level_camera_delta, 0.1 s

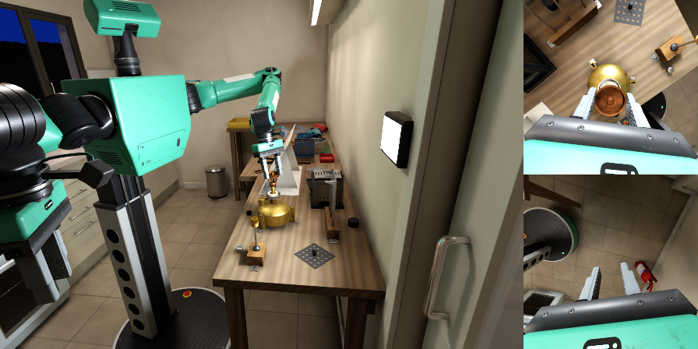R -283 242 276, 0 100 -1, 28 0 -96, 34. L 24 361 937, 14 97 -20, -82 0 -57, 49. Base. Camera 566, -2 36 93, 100 5 0

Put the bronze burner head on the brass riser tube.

R500500501500500500500 L500502501500500500490 B500500500
